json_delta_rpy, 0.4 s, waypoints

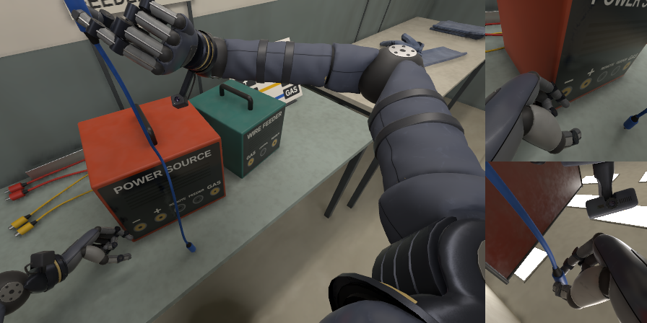R 454 -51 594, 14 78 61, -98 17 1, 4, tips 18 33 124, 18 60 125, 6 45 63, -10 43 56, -22 42 51. L 493 79 86, -23 -71 -67, -95 30 0, 21, tips 15 -22 125, 16 -72 125, 6 -43 74, -10 -40 67, -21 -39 60. Base. Head -31 46. Camera 119 -42 662, 60 -36 -72, -52 -85 0

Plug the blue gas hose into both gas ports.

{"right": {"position": {"x": -0.1, "y": 0.1, "z": 0.1}, "grip": 0.00, "thumb": {"thumb_x": 1.5, "thumb_y": 19.0, "thumb_z": -7.0}, "index": {"index_x": 1.4, "index_y": -18.3, "index_z": -7.3}, "middle": {"middle_x": 0.0, "middle_y": 0.1, "middle_z": 0.0}, "ring": {"ring_x": -0.1, "ring_y": 0.3, "ring_z": -0.3}, "little": {"little_x": 0.5, "little_y": -0.4, "little_z": -0.3}}, "left": {"position": {"x": -8.6, "y": -16.2, "z": -7.7}, "rotation": {"roll": -2.3, "pitch": -0.9, "yaw": -1.5}, "thumb": {"thumb_x": 0.1, "thumb_y": 0.0, "thumb_z": 0.0}, "index": {"index_x": -0.1, "index_y": -0.1, "index_z": 0.0}, "middle": {"middle_x": -0.4, "middle_y": -0.2, "middle_z": 0.1}, "ring": {"ring_x": -0.1, "ring_y": -0.1, "ring_z": 0.2}, "little": {"little_x": -0.6, "little_y": 0.0, "little_z": -0.5}}, "base": {"forward": -0.3, "left": 0.0, "turn_left": 0.0}, "head": {"pan": 0.7, "tilt": 0.2}}
